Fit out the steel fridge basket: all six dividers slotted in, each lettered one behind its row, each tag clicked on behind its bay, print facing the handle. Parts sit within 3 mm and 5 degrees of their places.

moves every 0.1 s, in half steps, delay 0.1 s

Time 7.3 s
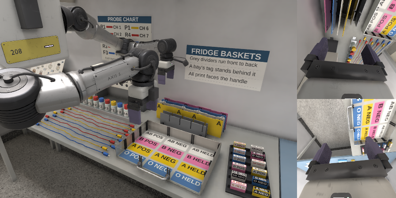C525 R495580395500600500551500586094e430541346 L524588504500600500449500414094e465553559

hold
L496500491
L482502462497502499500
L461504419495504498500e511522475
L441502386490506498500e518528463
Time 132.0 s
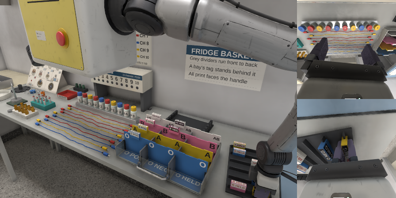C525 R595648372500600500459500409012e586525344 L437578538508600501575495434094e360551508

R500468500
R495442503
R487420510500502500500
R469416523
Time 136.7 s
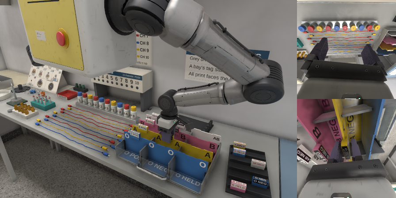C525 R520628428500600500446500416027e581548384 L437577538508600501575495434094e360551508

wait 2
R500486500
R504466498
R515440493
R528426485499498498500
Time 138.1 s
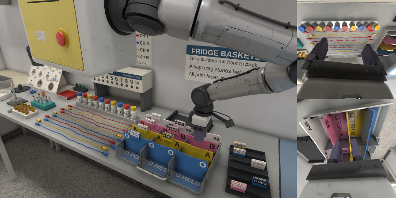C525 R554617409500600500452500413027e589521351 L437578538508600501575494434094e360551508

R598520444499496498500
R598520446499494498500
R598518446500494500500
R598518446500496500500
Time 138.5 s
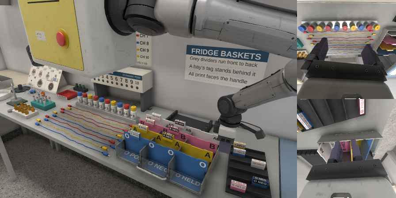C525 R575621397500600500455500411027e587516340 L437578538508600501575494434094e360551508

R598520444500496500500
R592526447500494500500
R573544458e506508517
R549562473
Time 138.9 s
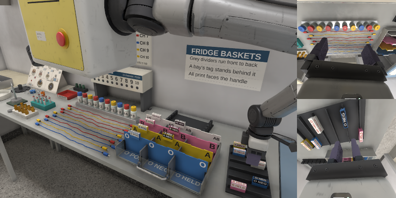C525 R595626386499600500458500409027e587515339 L437578538508600501575494434094e360551508

R524558491501498497500
R506544495499498498500
R499522498
R500508500
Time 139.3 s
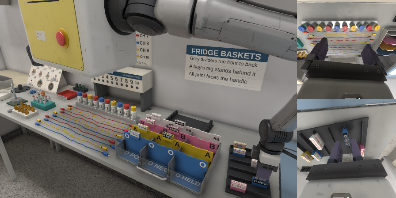C525 R600637383500600500459500409027e588520344 L437578538508600501575495434094e360551508

hold
hold
R500516500
R501534502
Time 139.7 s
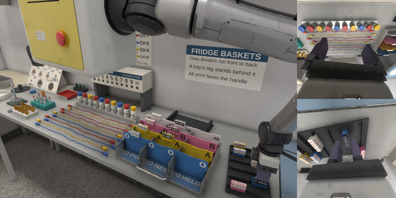C525 R600638383500600500459500409027e588521345 L437578538508600501575494434094e360551508

R501546502
R501544502500500500473
R500530500
R500516500
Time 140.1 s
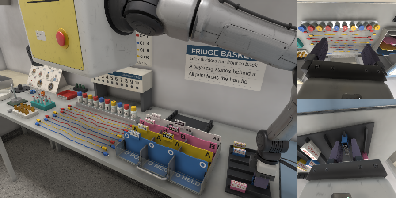C525 R600647383500600500459500409027e588527350 L437578538508600501575495434094e360551508

hold
hold
hold
hold
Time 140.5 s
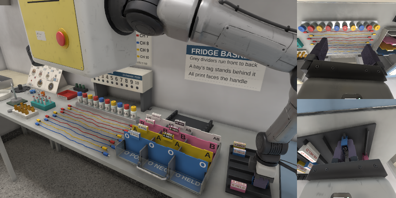C525 R600648383500600500459500409012e588528351 L437578538508600501575495434094e360551508

hold
R500486500
R499468498
R494442501
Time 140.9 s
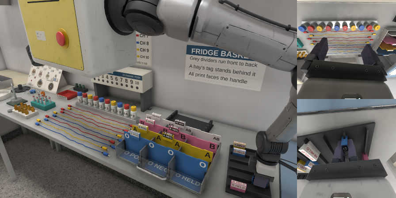C525 R600645383500600500459500409012e588525349 L437578538508600501575495434094e360551508

R483422506500502500500
R463416515
R440424523501504502500
R418444531501504502500
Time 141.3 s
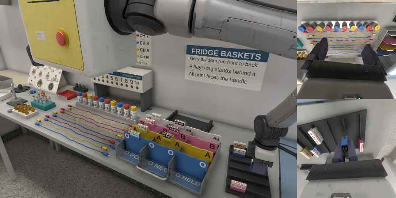C525 R593628386500600500457500410012e586516339 L437578538508600501575494434094e360551508

R406464535500506500500
R398478536500506500500e505502511
R397482539
R399482538501504502500
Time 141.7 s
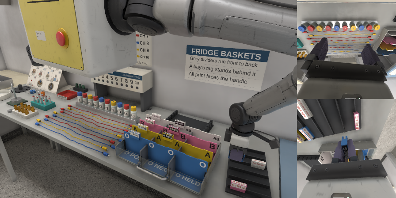C525 R572622393501600500454501411012e587516340 L437578538508600501575495434094e360551508

R398484536
R398484536500504500500
R399482538500504500500
R398482536500504500500
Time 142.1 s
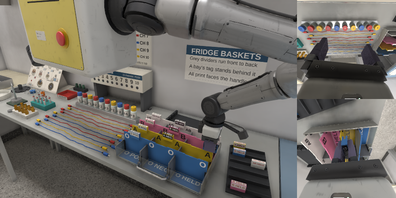C525 R550618401501600500451500413012e588523347 L437578538508600501575495434094e360551508

R398484536500504500500e504550566
R398484536499504503500e499554575
R400482537499504503500e493558580
R402484536500506500500
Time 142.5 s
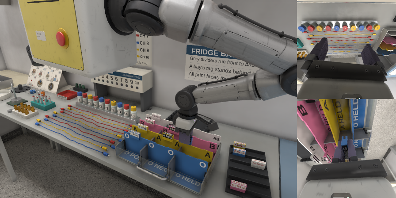C525 R529614408500600500449500414012e587534362 L437578538508600501575495434094e360551508

R406492535
R422514527500504500500
R447536518
R473546508
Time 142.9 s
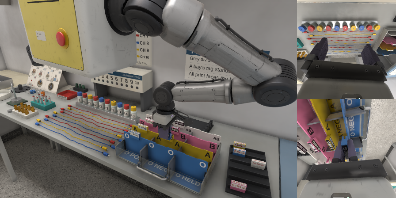C525 R513617414500600500446500416012e581548376 L437578538508600501575495434094e360551508

R493540503
R500526500
R502512499
hold
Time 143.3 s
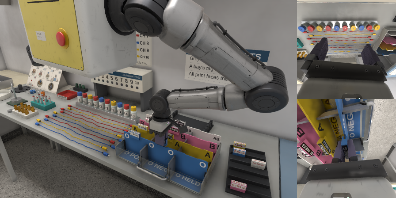C525 R512623415500600500446500416012e579551377 L437578538508600501575495434094e360551508

hold
R500500500
hold
R500502500
R500508500
R500516500
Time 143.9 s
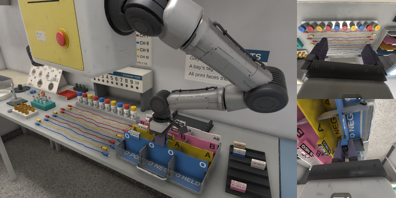C525 R512624415500600500446500416012e579551377 L437578538508600501575494434094e360551508

R500522500
R500524500
R500524500
R500524500e496504506
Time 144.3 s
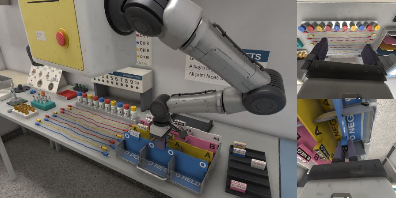C525 R512627415500600500446500416012e578553377 L437578538508600501575494434094e360551508

hold
R501524497
hold
hold
R501514497500500500515
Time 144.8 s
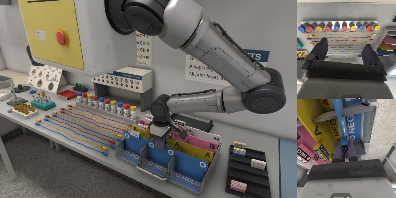C525 R512627415500600500446500416012e578552378 L438578538508600501575494434094e360551508

R499504498
R501502497
hold
hold
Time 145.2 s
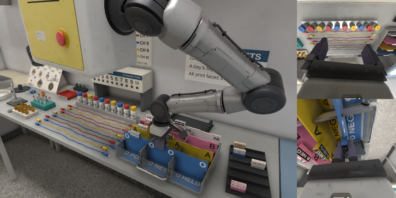C525 R512628414500600500446500416016e578552377 L437578538508600501575495434094e360551508

hold
hold
hold
hold
R499484503
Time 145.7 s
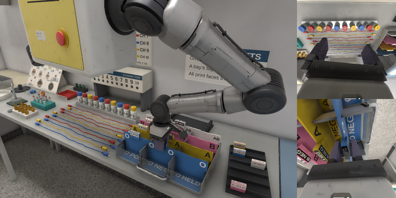C525 R512628414500600500446500416027e578552377 L437577538508600501575495434094e360551508

R501466502
R503442501
R510430498
R533446496
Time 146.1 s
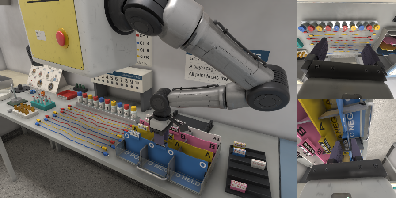C525 R513615414500600500446500416027e581548376 L437578538508600501575494434094e360551508

R564478495500498500500
R591502491500496500500
R608514490500494500500e528432441
R614518489500494500500e522434442
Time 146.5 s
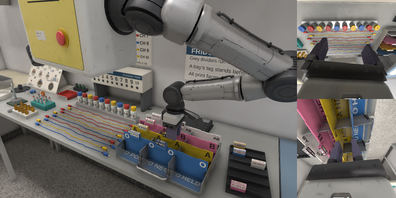C525 R530615413500600500448500414027e587536366 L437578538508600501575494434094e360551508

R614518489500496500500e513442448
R612518490500496500500
R612518490500496500500
R614518489499496498500
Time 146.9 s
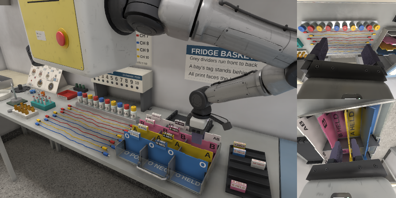C525 R554619411499600500451500413027e590525356 L437578538508600501575494434094e360551508

R614518489499496498500
R614518489500494500500
R614518489
R614518489502496499500
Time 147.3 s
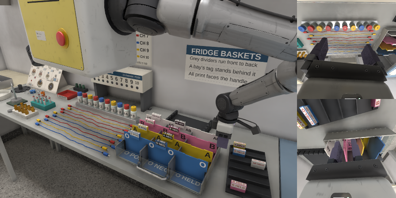C525 R578623409500600500454499411027e590520351 L437578538508600501575494434094e360551508

R612518490502496499500
R612518490499494498500e506496517
R610520491499494498500e506500523
R589532492
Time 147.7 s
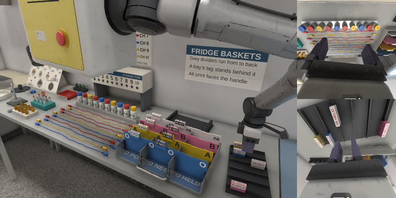C525 R602627407500600500457500410027e591519354 L437578538508600501575495434094e360551508

R563546493500496500500
R531548497
R509540500
R499524498
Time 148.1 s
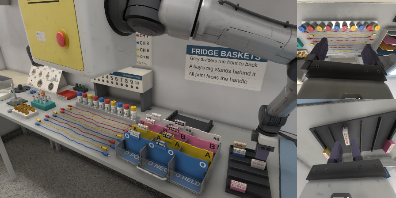C525 R611636406500600500459500409027e590525360 L437577538508600501575495434094e360551508

hold
R500500500
hold
R498504501
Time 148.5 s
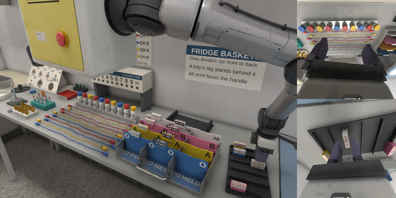C525 R610637406500600500459500409027e590526361 L437578538508600501575495434094e360551508

R500518500
R500532500
R498544501
R499544498500500500473
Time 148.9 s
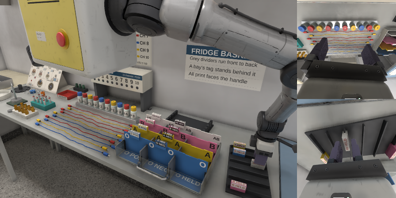C525 R610645406500600500459500409027e589530364 L437578538508600501575495434094e360551508

R500532500
R500516500
hold
hold
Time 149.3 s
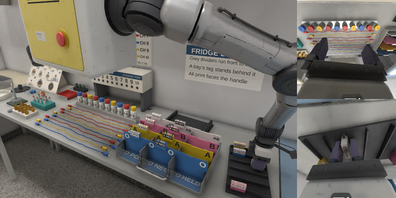C525 R610648406500600500459500409015e588534366 L437578538508600501575495434094e360551508

hold
hold
hold
R502488499
R500472500
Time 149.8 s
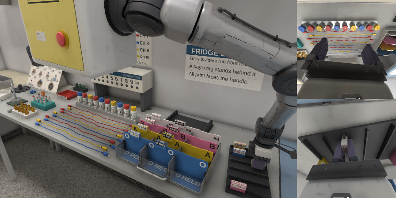C525 R610648406500600500459500409012e588533365 L437578538508600501575495434094e360551508

R495446503500502500500e512456479
R486424509500504500500
R469418523500504500500
R450426534500506500500
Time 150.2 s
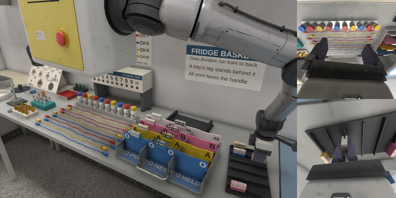C525 R609635407501600500457500410012e591523359 L437578538508600501575494434094e360551508

R431444545501506502500
R420460552499508503500
R414468557498508501500
R414472557500506500500e505500531
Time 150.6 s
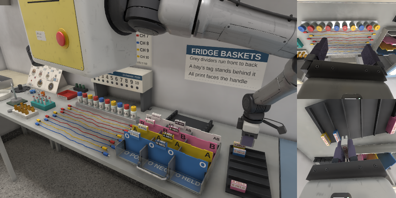C525 R594624417500600500453500412012e592520359 L437578538508600501575494434094e360551508

R416472556500506500500e506500537
R416472556501506502500e504506542
R417474554501506502500e502510543
R423480549500506500500e501512546
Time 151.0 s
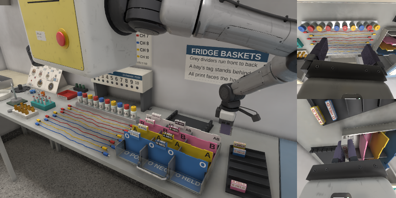C525 R576618429500600500449500414012e592521368 L437578538508600501575495434094e360551508

R441500540500506500500
R460520527
R479532512
R493532503
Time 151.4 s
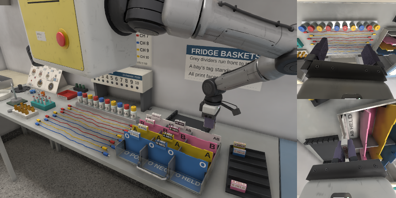C525 R564619436500600500446500416012e592526376 L437578538508600501575495434094e360551508

R500522500
R500512500
hold
hold
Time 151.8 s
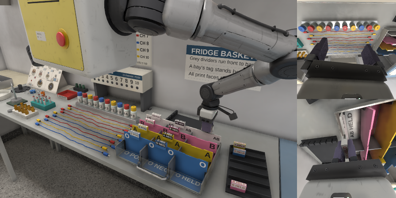C525 R564623436500600500446500416012e591527377 L437578538508600501575495434094e360551508

R502500499
hold
hold
hold
R500508500
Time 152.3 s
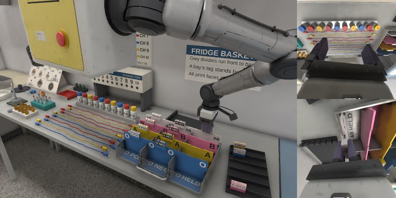C525 R564623436500600500446500416012e591527376 L437578538508600501575495434094e360551508

R500518500
R500522500
R499522498
R500524500500502500500
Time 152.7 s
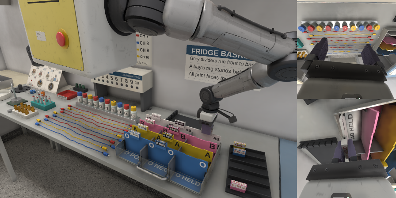C525 R564627436500600500446500416012e590530378 L437578538508600501575495434094e360551508

R500524500
R501524497
hold
hold
hold
